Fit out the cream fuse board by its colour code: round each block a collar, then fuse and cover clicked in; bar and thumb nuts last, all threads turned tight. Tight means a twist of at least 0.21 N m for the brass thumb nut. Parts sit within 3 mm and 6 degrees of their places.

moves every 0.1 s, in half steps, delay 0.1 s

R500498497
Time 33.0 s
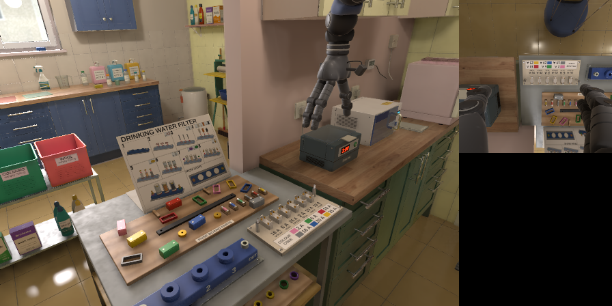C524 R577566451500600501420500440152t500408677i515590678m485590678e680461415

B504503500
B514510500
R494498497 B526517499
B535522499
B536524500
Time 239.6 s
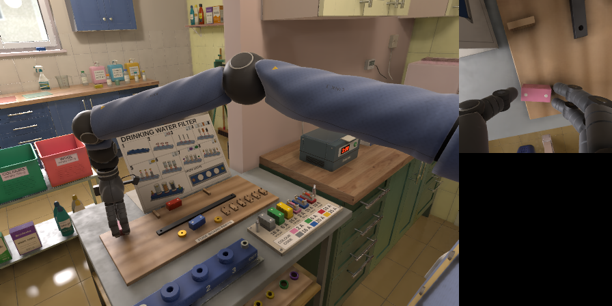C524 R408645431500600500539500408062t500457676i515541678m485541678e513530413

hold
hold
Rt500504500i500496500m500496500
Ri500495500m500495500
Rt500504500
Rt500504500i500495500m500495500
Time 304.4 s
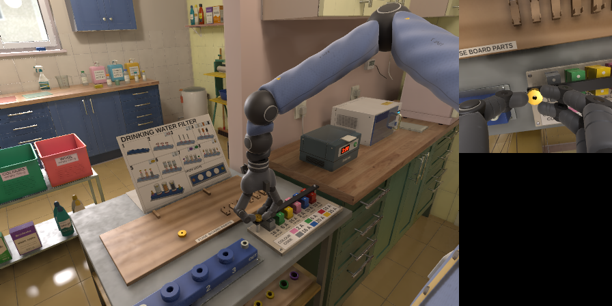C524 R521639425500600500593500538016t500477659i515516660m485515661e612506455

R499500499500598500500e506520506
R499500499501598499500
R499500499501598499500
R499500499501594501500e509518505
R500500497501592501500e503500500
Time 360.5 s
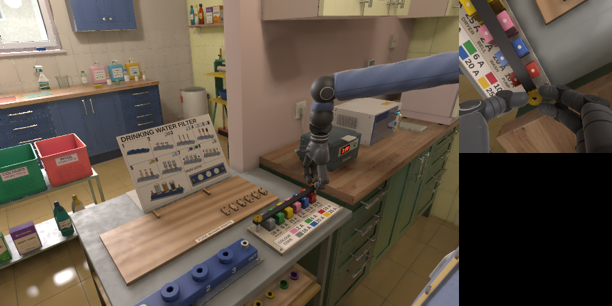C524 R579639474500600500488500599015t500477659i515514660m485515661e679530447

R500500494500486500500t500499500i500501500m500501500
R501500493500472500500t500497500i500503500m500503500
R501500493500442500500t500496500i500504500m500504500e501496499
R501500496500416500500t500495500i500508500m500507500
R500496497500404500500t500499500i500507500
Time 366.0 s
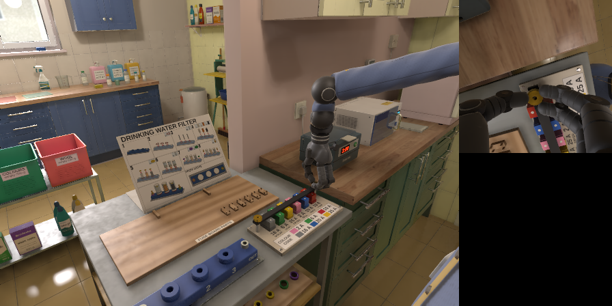C524 R579640473500600500521500402015t500478659i515515661m485515661e678522446

R497498500500596500500
R497498500503598500500
R497498500503598500500e501510501
R499498501500598500500
R499498501500598500500e501510501
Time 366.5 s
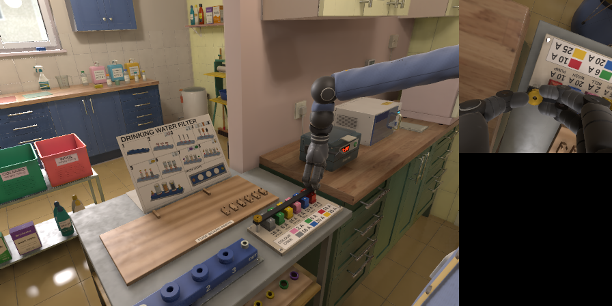C524 R579640473500600500435500424015t500478659i515515661m485515661e678525447

R499498501501598499500
R499498501503598500500e503508500
R500498500503598500500
R500498500500598500500
R500498500500594500500e501510501
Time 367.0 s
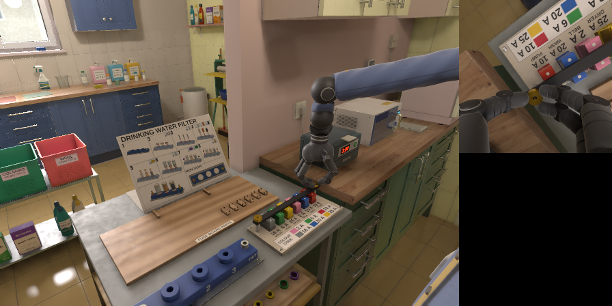C524 R579640473500600501400500505015t500478659i515515661m485515661e679527447

R500498500500580500500
R500498500500562500500
R500498500500536500500
hold
hold
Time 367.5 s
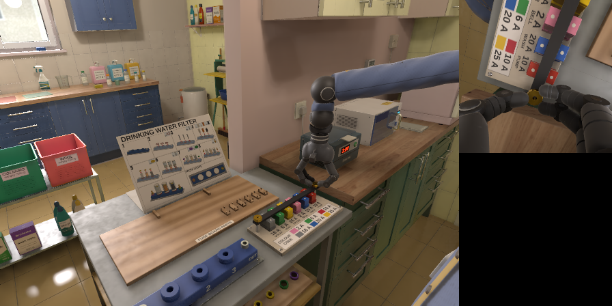C524 R579640474500600500417500556015t500478659i515514661m485515661e679529447

Rt500519489i500483490m500483490
R500498500501504499500t500507497i500494497m500494497
Rt500499500i500501500m500501500
R500498500500502500500t500498500i500502500m500502500
Rt500496500i500504500m500504500
Rt500496500i500505500m500505500
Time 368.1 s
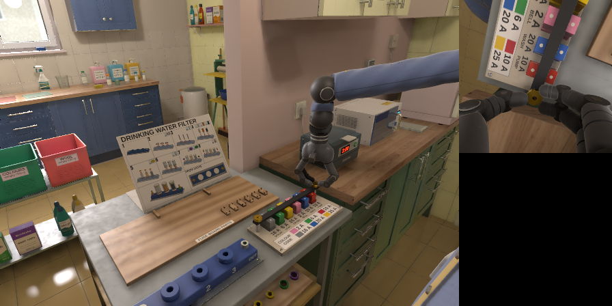C524 R579640474500600500418500557017t500476659i515515661m485516661e679529447

R500488497t500489501i500516499m500513499
R500474494t500488500i500517499m500515499e501484496
R500456494t500493499i500513499e503462491
R499440496e501456490
R499422499t500501500i500501500e501462490
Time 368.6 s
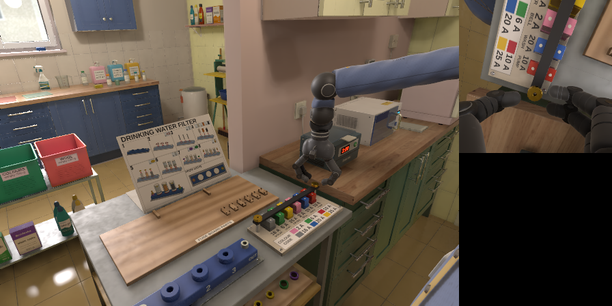C524 R579635474500600500418500557045t500464659i515532660m485531660e679525446

R499412499t500501500e501466490
R499410499t500501500e500450486
R500416497e495434482
R499432496e495438482
R499450496e494462489
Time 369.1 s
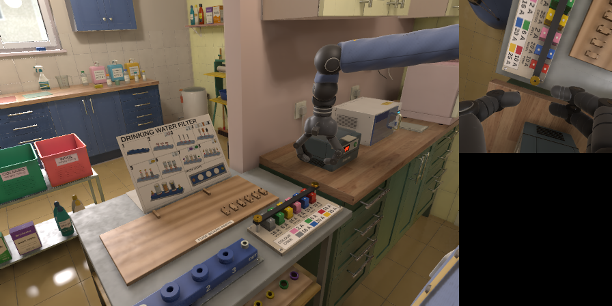C524 R579614474499600500418499557046t500465659i515533660m485533660e680511442

R499472499
R500490500
hold
hold
hold
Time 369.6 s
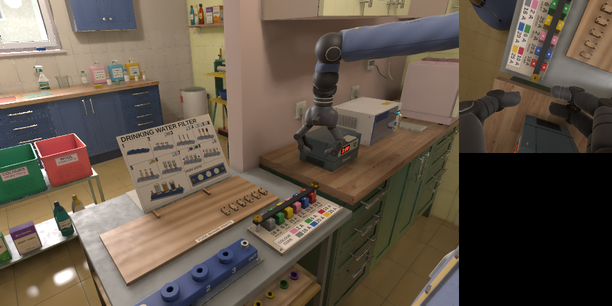C524 R579607474500600500418500557046t500465659i515533660m485533660e680505440

hold
R499496496
hold
R499498496
hold
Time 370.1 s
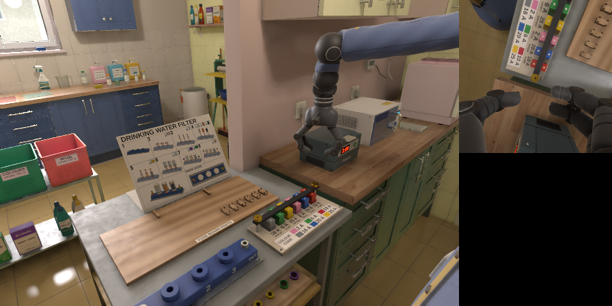C524 R579607474500600500418500557046t500465659i515533660m485533660e679505440

hold
hold
hold
hold
hold
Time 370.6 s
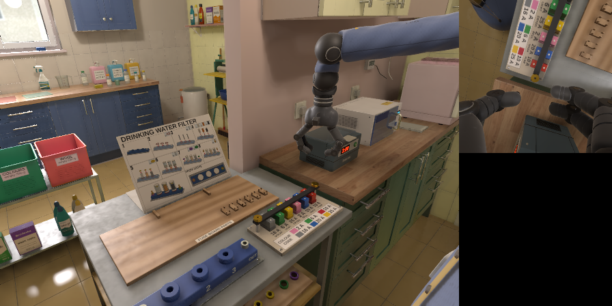C524 R578607474500600500418500557046t500465659i515533660m485533660e679505440

done
